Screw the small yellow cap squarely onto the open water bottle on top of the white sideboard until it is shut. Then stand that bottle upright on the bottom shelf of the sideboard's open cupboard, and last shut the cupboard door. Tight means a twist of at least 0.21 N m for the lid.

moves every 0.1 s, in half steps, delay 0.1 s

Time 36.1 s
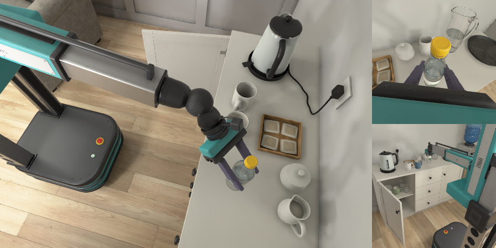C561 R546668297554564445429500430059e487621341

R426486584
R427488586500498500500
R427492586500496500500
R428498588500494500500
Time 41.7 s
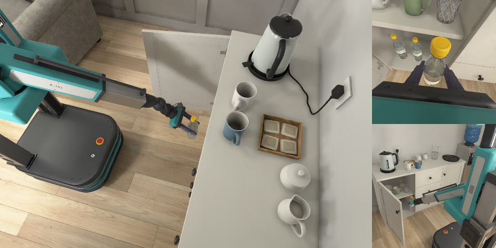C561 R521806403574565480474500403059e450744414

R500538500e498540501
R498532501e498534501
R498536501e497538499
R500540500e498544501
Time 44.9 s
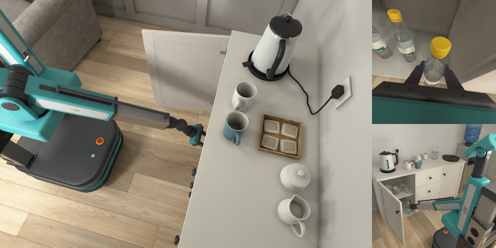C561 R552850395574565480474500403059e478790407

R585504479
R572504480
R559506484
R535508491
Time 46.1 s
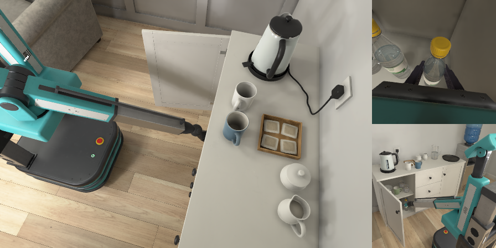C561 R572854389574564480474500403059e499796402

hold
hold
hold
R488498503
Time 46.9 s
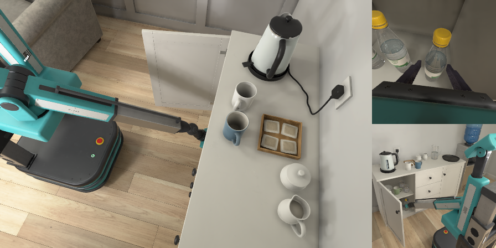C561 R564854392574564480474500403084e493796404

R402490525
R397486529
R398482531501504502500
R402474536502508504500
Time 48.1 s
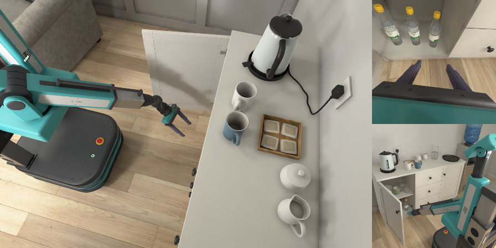C561 R505833417563570468454500411084e443771431

R419448550502518505500
R421450549502518505500
R424452546503516507500
R432456540504514505500
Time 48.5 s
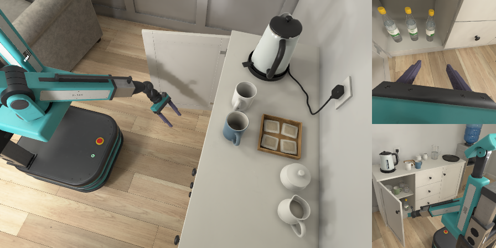C561 R488822427556573461444500417084e431759443

R447466533504510505500
R466478522502506504500
hold
hold
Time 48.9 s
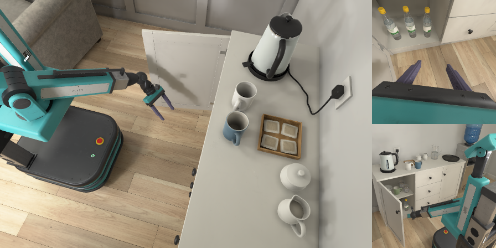C561 R478815433552575459438500421084e423751450

hold
R500500500
R497498503500502500460
R480486514501504502460
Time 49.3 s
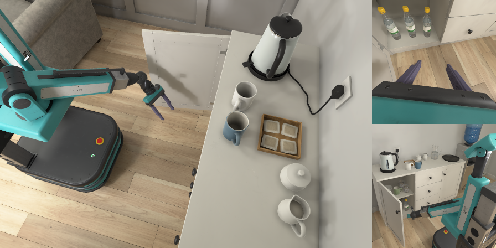C561 R478815433552575459438500421084e423751450

R459472525503508503460
R438460537503514503500
R424452546504516505460
R418448551504516505460
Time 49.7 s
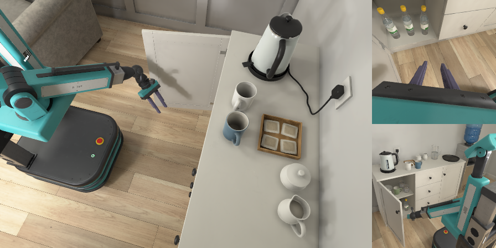C561 R468809440547577457432500426044e418745455

R415446550504518505460
R414446552504518505460
R414446552505518506479
R414446552505518506500
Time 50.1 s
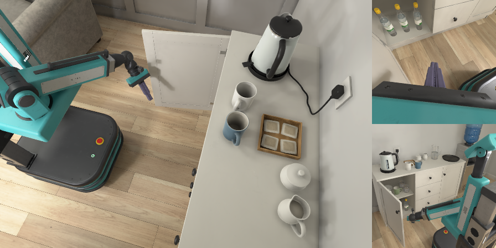C561 R450797451539580454424501435000e407734465

R417448555505518506500
R427452566504514505500
R440456580504510505500
R467468596503504503500
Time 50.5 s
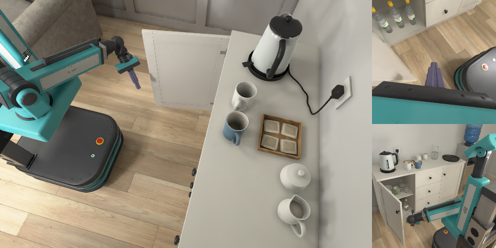C561 R434786464532583453417500444000e398723476

R492482607503498501500
R512494613501492502500
R525498612501490502500
R534500608500486500500
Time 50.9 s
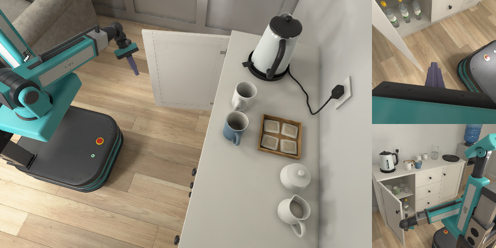C561 R433783487532583455419500442000e397719495

R541500600502484499500
R562500568502480499500
R582500531502478499500
R584500492500480500500
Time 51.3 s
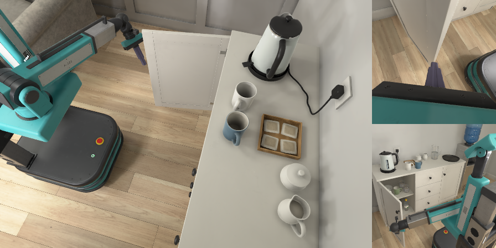C561 R444783504537584460427500432000e404719512

R573500467500482500500
R547500444
R520500429502500499500
R504500426500504500500
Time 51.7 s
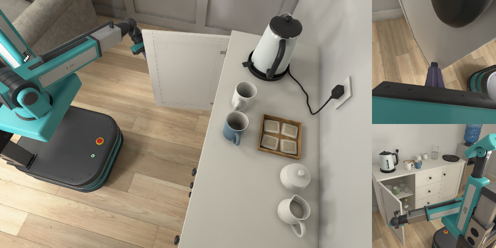C561 R457783496541584464434500425000e413719504

R501500425500506500500
R501498425500506500500
R501498420500506500500
R505500414499506498500
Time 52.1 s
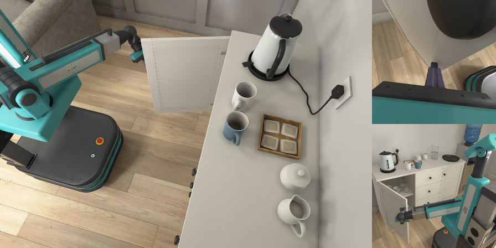C561 R457783480539584462431500428000e414719490

R511500409499506498500
R519500401500508500500
R524500394498508501500
R531500394498506501500
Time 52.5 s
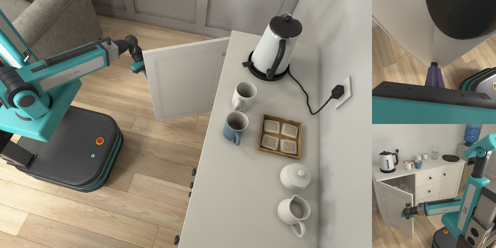C561 R460783460537584461427500432000e415718473

R536498396500506500500
R542498399499506498500
R547498401
R553500403498502501500
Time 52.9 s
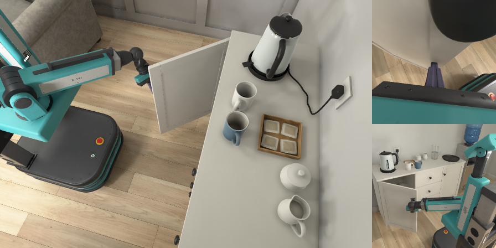C561 R467783438536584459424500435000e421718455

R558500405500502500500
R563500412499502498500
R569498416
R575498418
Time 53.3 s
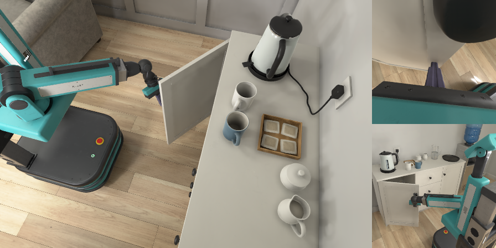C561 R480783418535584459424500436000e431718439

R578498420
R581500426
R586500432500498500500
R586500439
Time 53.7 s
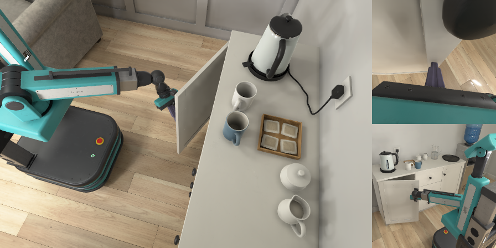C561 R497783401535584459424500435000e446719425

R584498444499496498500
R578498454
R568498462499496498500
R562500472
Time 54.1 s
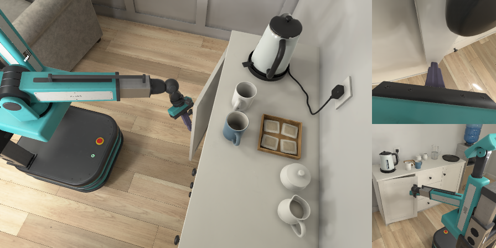C561 R514783390536584459425500434000e463719415

R555500475500496500500
R552500479
R550500479497496499500
R545500482
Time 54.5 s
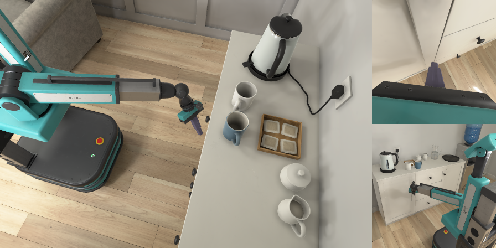C561 R526783384537584460427500432000e474719410

R535498486500498500500
R520498491
hold
hold
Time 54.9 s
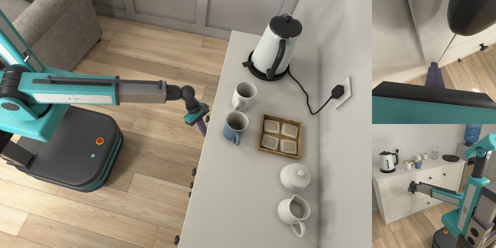C561 R532783382537584461428500431000e481719407

R477494506499500498540
R453486513500500500540
R431480518500500500540
R420478521500500500540
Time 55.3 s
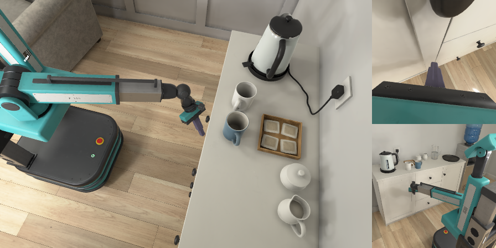C561 R525781383538584460428500431007e476718408

R418476522500500500540
R427478518500500500540
R443486515500500500540
R461490511501500502540
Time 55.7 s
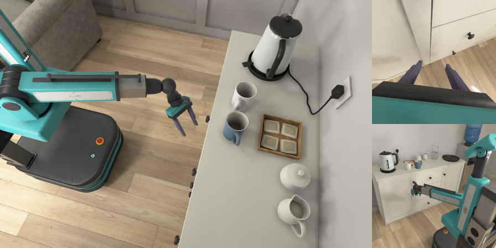C561 R509776388538583461428500431088e459714412

R480494505501500502530
hold
hold
hold
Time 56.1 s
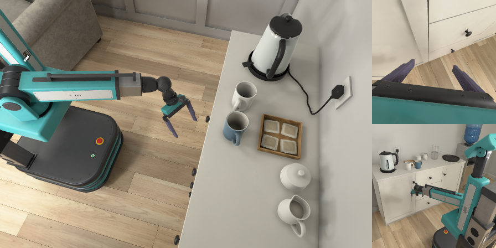C561 R505775389538584461428500431127e454712413

hold
hold
hold
hold
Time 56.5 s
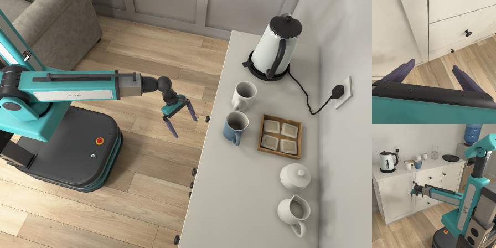C561 R505775389538584461428500431127e454712413

hold
hold
hold
hold
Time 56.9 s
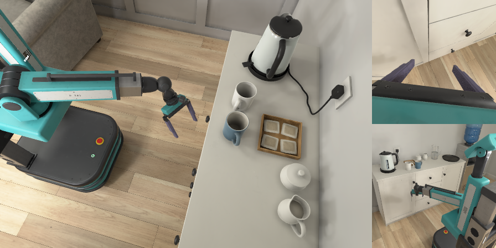C561 R505775389538584461428500431127e454712413

done
